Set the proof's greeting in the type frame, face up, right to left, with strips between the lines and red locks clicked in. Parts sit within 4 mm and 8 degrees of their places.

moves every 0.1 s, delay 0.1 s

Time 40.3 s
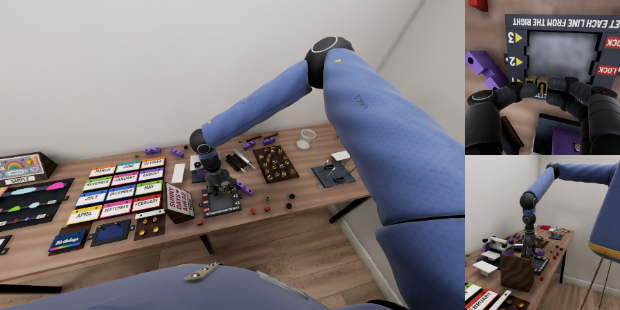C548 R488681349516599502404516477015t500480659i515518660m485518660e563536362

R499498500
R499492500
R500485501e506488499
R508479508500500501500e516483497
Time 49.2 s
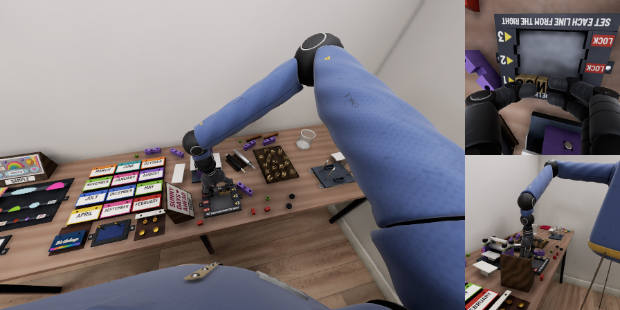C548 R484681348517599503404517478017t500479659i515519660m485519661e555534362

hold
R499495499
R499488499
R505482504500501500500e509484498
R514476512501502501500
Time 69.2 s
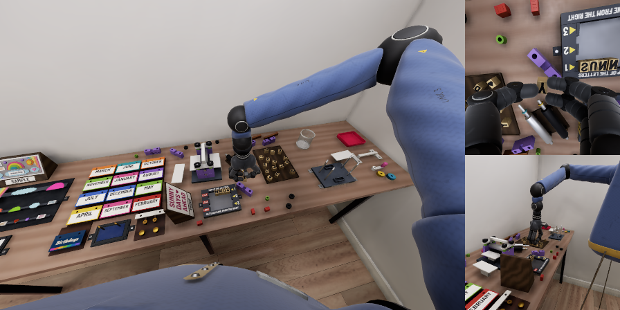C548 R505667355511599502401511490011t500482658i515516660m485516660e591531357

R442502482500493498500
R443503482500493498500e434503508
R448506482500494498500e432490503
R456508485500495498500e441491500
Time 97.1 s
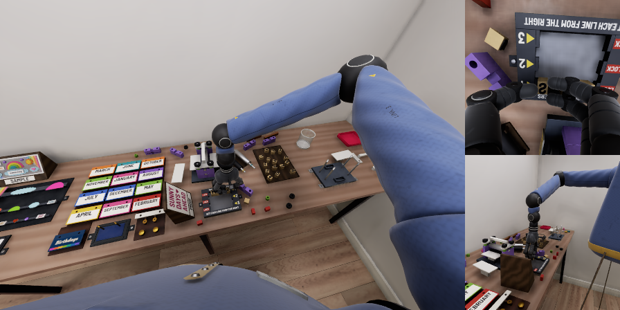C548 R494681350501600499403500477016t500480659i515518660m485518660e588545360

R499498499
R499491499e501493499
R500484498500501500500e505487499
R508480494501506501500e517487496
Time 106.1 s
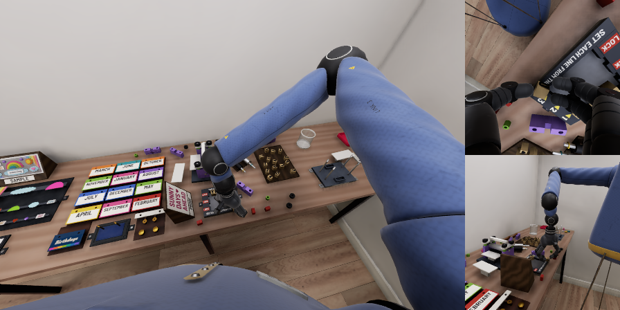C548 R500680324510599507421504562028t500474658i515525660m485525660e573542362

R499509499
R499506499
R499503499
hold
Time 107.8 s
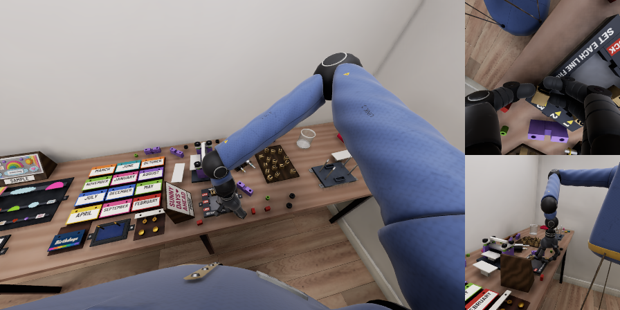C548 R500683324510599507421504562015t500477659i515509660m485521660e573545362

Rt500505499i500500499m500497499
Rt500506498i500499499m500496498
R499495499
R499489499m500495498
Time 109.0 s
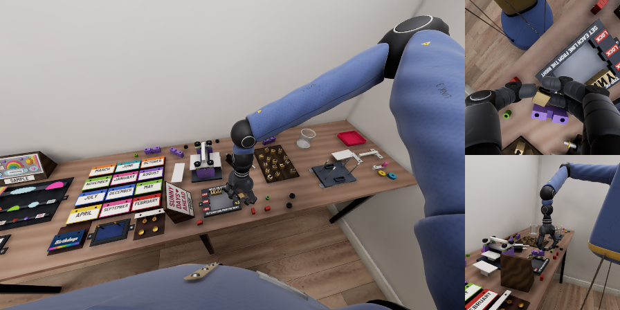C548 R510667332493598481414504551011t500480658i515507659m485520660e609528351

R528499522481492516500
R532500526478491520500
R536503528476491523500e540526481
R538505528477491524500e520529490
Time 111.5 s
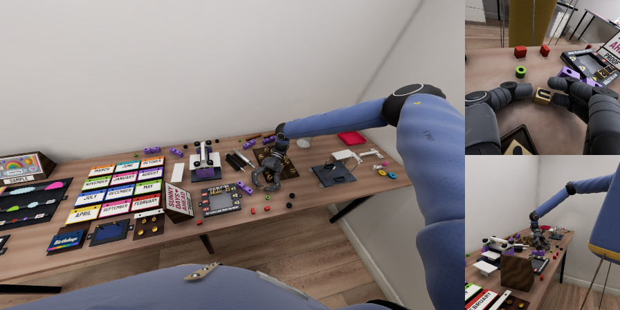C548 R538683353455549425411472535032t500472659i515523660m485529660e625558346

hold
hold
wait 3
R499497499
R499494499
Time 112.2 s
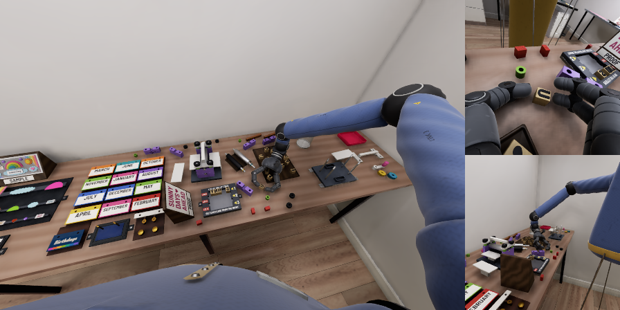C548 R538683353455549425411472535034t500471658i515527660m485528660e625558346

R500492500
R501491502
R503489506
R505487511
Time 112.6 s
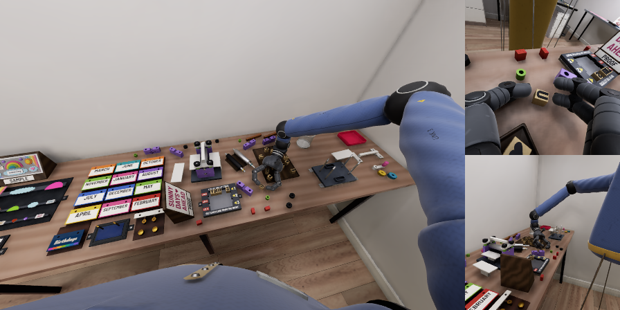C548 R539679355455549425411472536034t500471658i515527660m485528660e625555346

R505487510507499496500
R502489505516499490500e516473491
R499490499523500485500e525467485
R497491496527500483500e523467484
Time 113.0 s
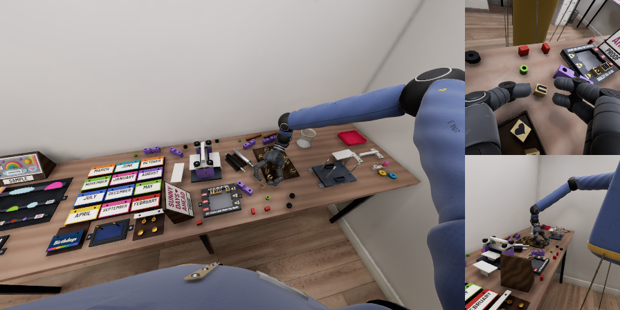C548 R540676357463569438407477529034t500471658i515527660m485528660e631544341

R496492496529500483500e515467487
R495493496529500483500e504468493
R495494496528500483500e494470499
R495495495527500483500e483474506
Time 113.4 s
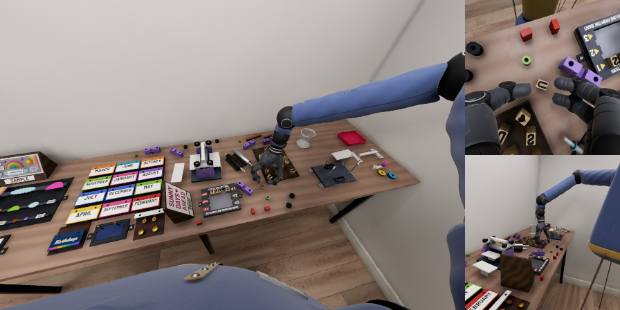C548 R539674357488597479403493522034t500471658i515527660m485528660e634530339

R496495496523500486500e481481508
R496496497517500491500e482488508
R498498498509500495500e490495505
hold
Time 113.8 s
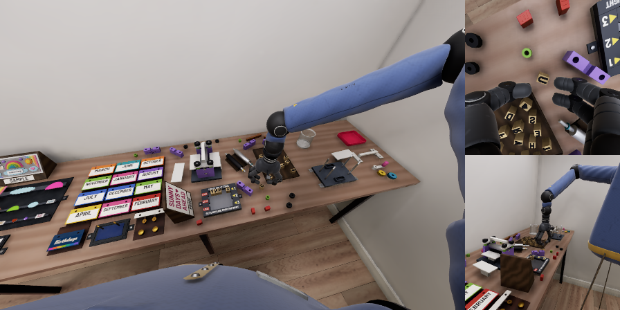C548 R539673356499600500402499521034t500471658i515527660m485528660e627523342

R499500499501500499500
R499499499
Rt500502500m500499499
R499497499500497500500t500507500i500495500m500495499
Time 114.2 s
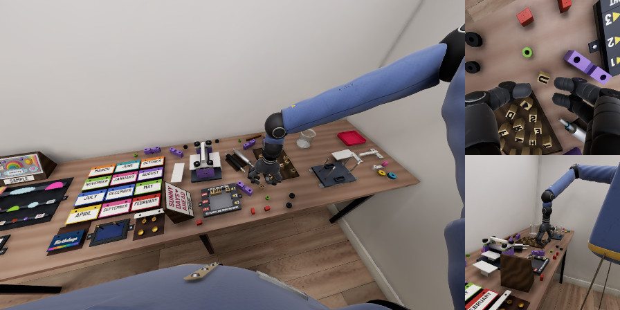C548 R539673356500600501402500521034t500471658i515527660m485528660e625523342

R499496499500494500500t500506500m500495500
R499496499500486500500i500495500m500495500e508509497
R498498499500477500500t500502500i500495500m500495500e511515497
R499500499500472499500m500496500
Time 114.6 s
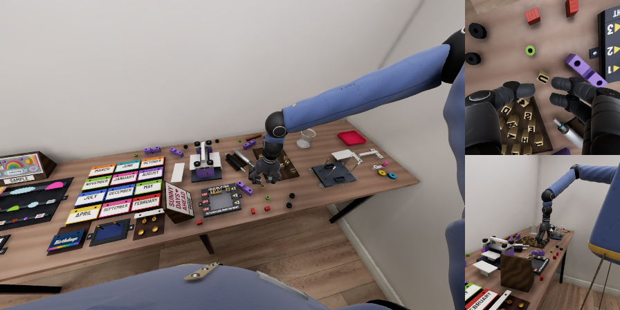C548 R539672356499600500400499494021t500477658i515521660m485521660e628526341

R499499500500470499500t500499500i500501500m500500501
R498498499500468500500t500500499i500499500m500499500
R498498499500468500500t500502500e497493500
R498499499500468500500t500501499m500498499
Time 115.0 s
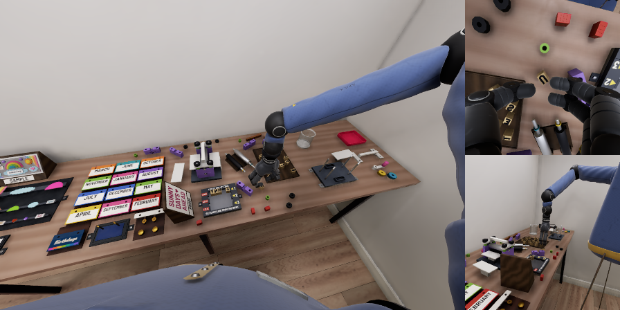C548 R539672356500600500412500453020t500478658i515520660m485520660e626523342

R498499499500469500500t500503499i500497499m500497499e504507499
R499500499500470500500t500501500i500499500m500499500e508515498
R500503498500472499500t500502500i500499500m500499500
R499506499500479500500t500500501i500501501m500501501
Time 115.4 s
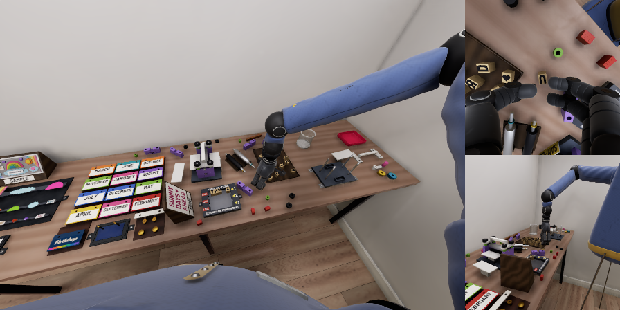C548 R539673356500600500442500418016t500480658i515518659m485518660e627526342

R498509500500489500500
R498508499
hold
R499500499
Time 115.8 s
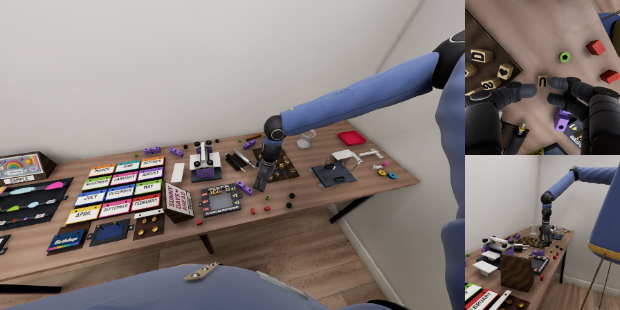C548 R539676356500600500451500413017t500480658i515519660m485519660e626528343

hold
hold
R499502499
R499506499
R499509499
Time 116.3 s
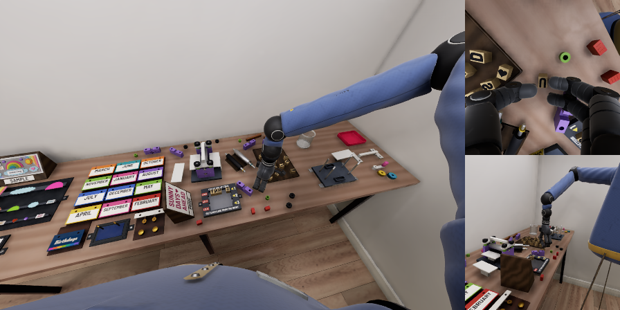C548 R539678356500600500450500413017t500480658i515519660m485519660e626529343

R499510499500499499500
R499509499
R499507499
R499504499
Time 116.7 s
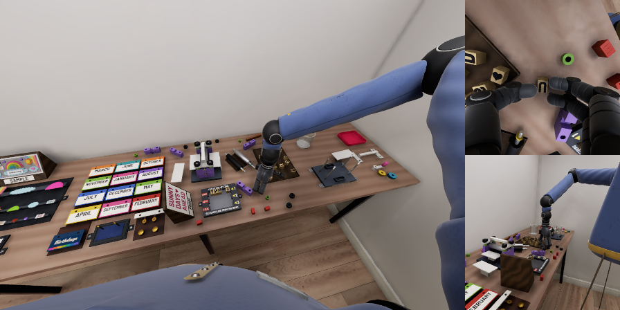C548 R539682356500600500451500413017t500480658i515519660m485519660e625533344

hold
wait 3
Rt500505500i500495500m500495500
hold
Ri500495500m500495500
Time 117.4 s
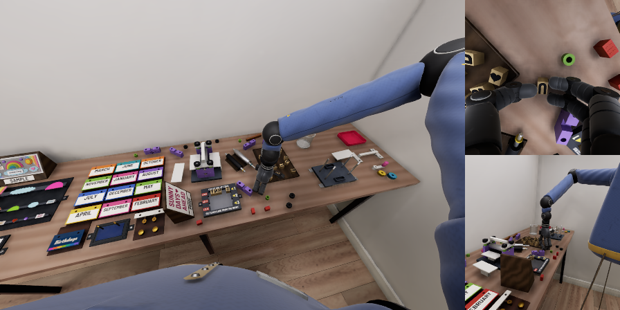C548 R539683356500600500451500413012t500482659i515517661m485517661e625533344

Rt500500499i500499499m500499499
Rt500502498i500498498m500498498
hold
R499498499t500504499i500497499m500497499
R498492499
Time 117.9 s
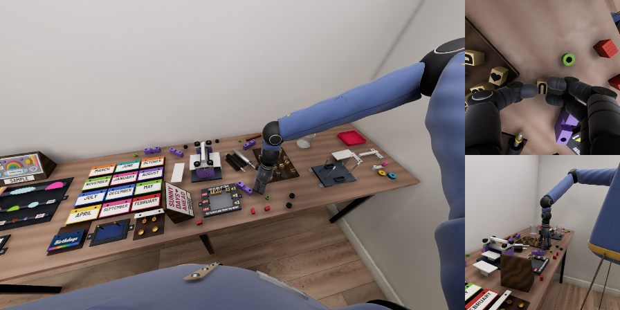C548 R539682356500600500451500413012t500482658i515516660m485516660e625533344

R498485499
R499476499e506483494
R496470499500502500500e503478494
R485470498500506500500e495481499
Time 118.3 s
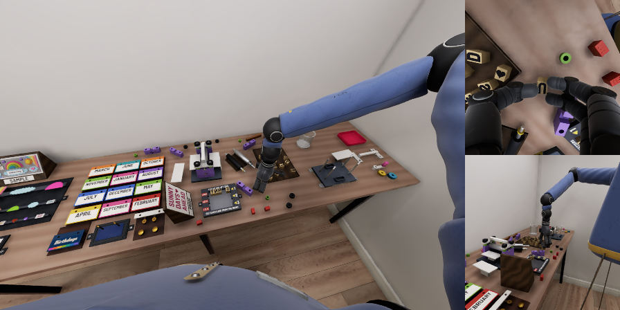C548 R539675356500600500451500413011t500482659i515516660m485516660e626526342

R473474496500512500500e484488506
R458484494500519500500e469497515
R446492493500524500500e459505521
R442497492499526500500e454511522
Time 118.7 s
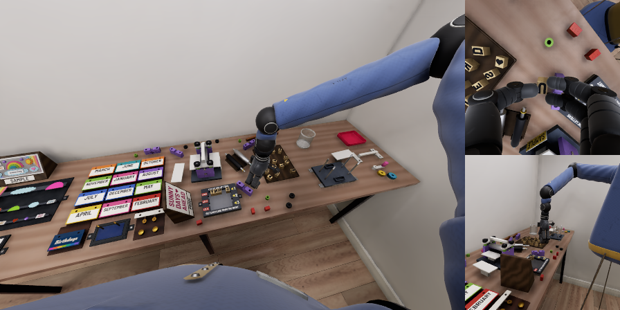C548 R524666354500600501432500426011t500482659i515516660m485516660e612523349

R443498492500526500500e454513520
R444500491500526500500e454514518
R448503491500524500500
R457507493501520500500
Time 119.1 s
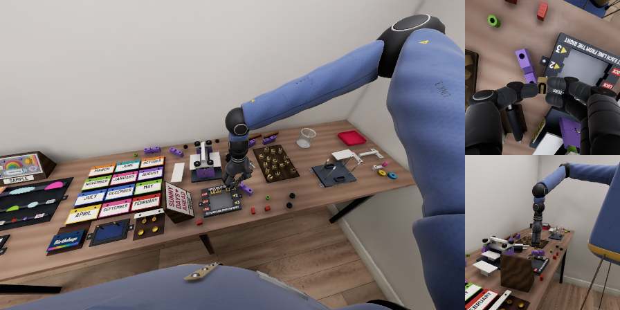C548 R500665350501600499409500459011t500482659i515516660m485516660e591528357

R467510495501515501500
R481512497500509501500
R493511499
R498507499
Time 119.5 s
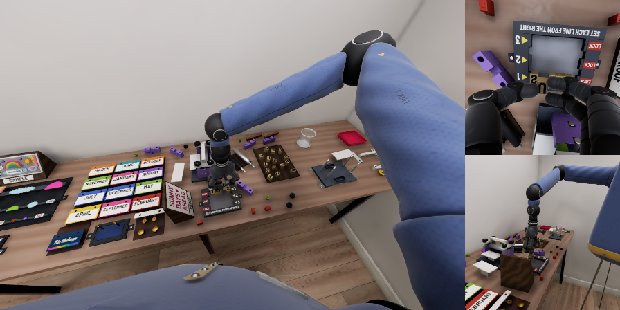C548 R489670349501600500403500477011t500482659i515516660m485516660e583535360

R499501499
hold
hold
R498503499
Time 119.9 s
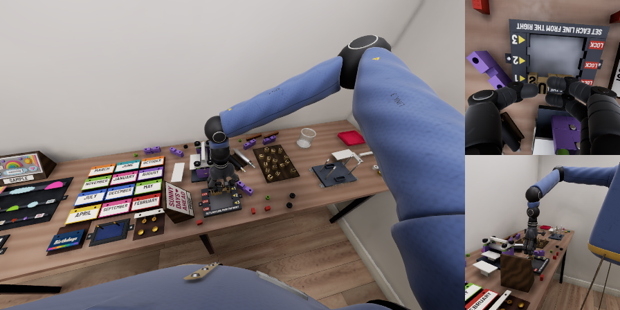C548 R489671349500600500403500477011t500482659i515516660m485516660e583535360

R498507500500501500500e499504501
R499508500
R499508499t500504497m500498499
R500509498
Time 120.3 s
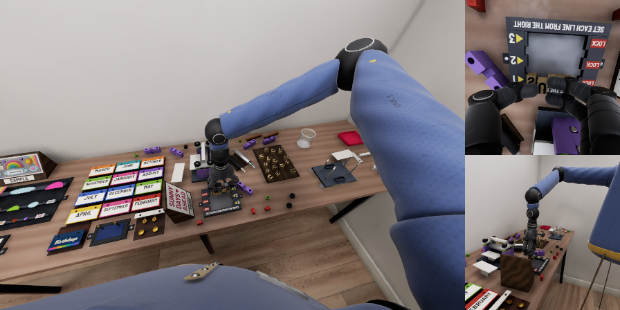C548 R488675349500600500403500478011t500482659i515516660m485516660e582538360

R500508499
R500506499
R500504500
hold
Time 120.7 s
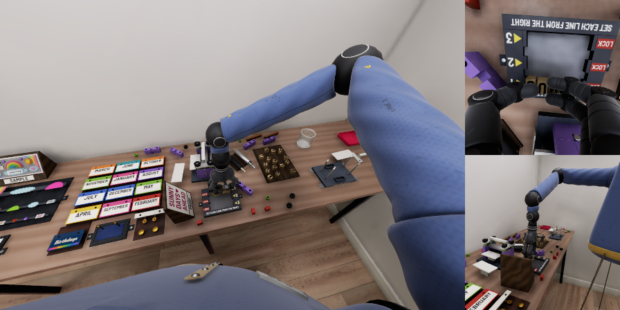C548 R489679349500600499403500478011t500482659i515516661m485516660e582541360

hold
R499499499
hold
Rt500503498i500498499
Rt500501500i500499500m500499500
Rt500499500i500501500m500501500
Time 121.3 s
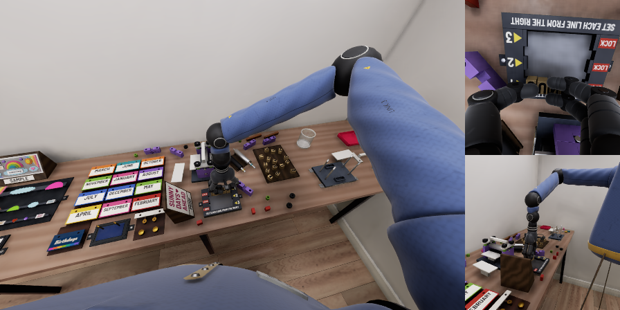C548 R489679349500600500403500478011t500482659i515516661m485516661e582541360

Rt500498500i500502500m500503500
Rt500497500i500503500
hold
hold
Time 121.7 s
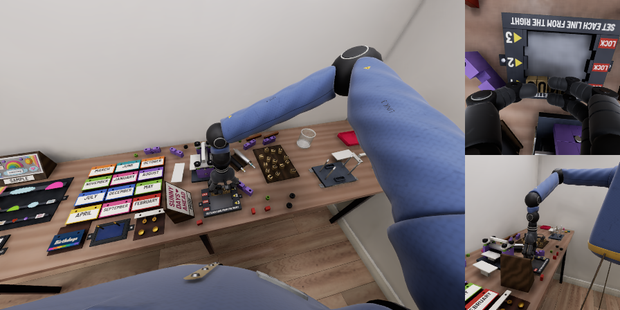C548 R489679349500600500403500478017t500479659i515519661m485519661e582541360

hold
hold
R499495499
R499489499
R499482499
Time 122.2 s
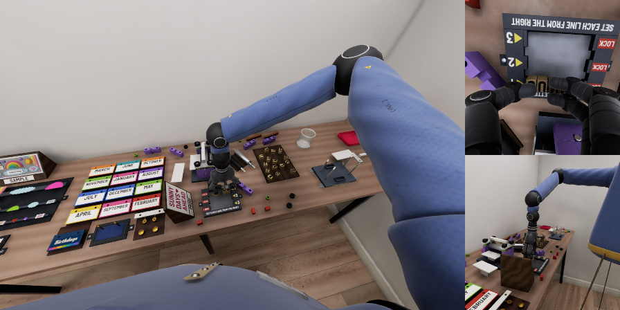C548 R489677349500600500403500478017t500479659i515519661m485519661e583539360

R499478499
R499482499
R498487499e500489498
Re499492499
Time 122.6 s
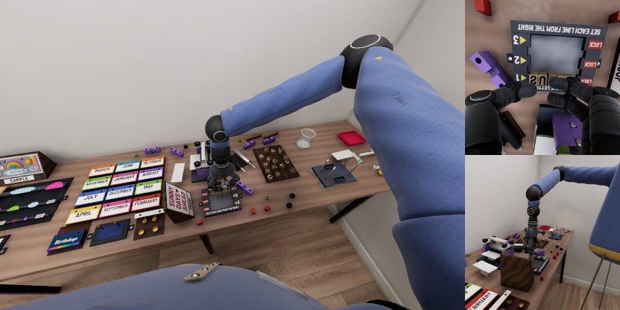C548 R489669349500600500403500478017t500479659i515519661m485519661e583533359

R499498499
hold
R499499499
R500498500t500497500i500503500m500503500
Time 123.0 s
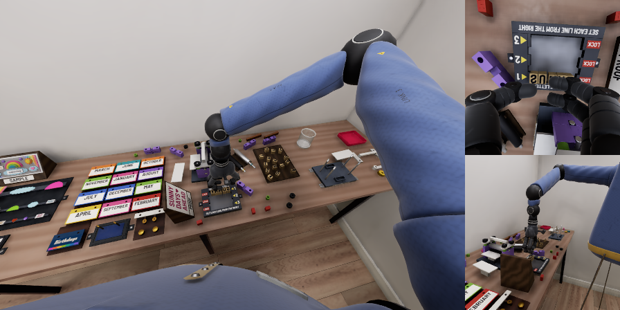C548 R489669349500600500403500478017t500479659i515519661m485519661e583532359

R505497503500499500500t500488501i500512499m500512499
R511494508t500483504i500519506m500519506
R522491518501498500500t500482512i500520516m500520516
R531488528501496500500t500474516i500526516m500526516
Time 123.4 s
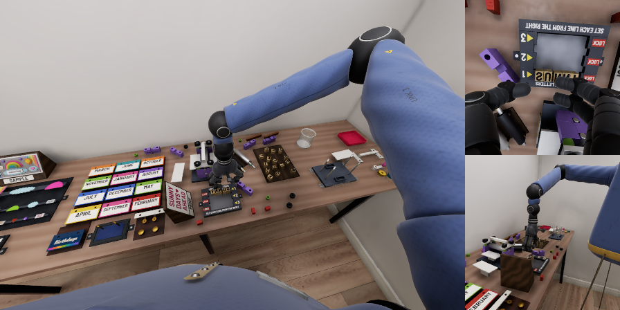C548 R495667353500600500403500475052t500463664i515537668m485537668e590530358

R534487537501496500500t500473512i500527510m500527510
R534488545501496500500t500473505i500527503m500527503e530489489
R530491551500496500500t500477501i500521500m500521500e522490491
R524493554501497500500t500486500i500513500m500513500e514495494
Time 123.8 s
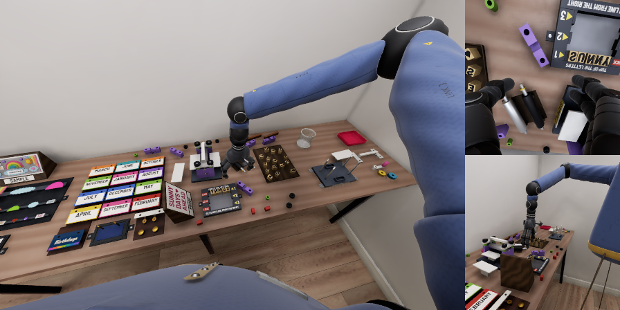C548 R509662373499600501405499469118t500429677i515570678m485570678e603525353

R519496556501497500500e505500498
R516498559501497500500e498501501
R515499559501498500500e493503503
R514499558502498499500e488505505
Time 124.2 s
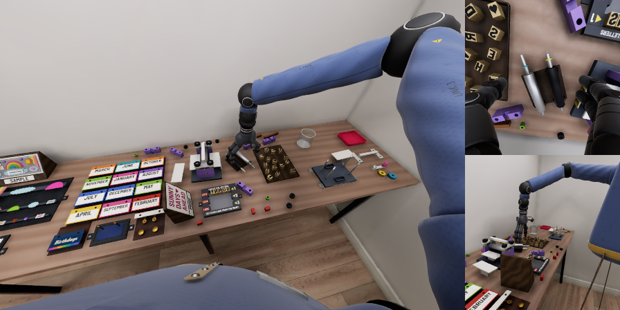C548 R517662399499600500406499465130t500423677i515576678m485576678e603525353

R514499556502497499500e486506506
R515499556502497500500e485506506
R515501552502498500500
R516503549502498500500
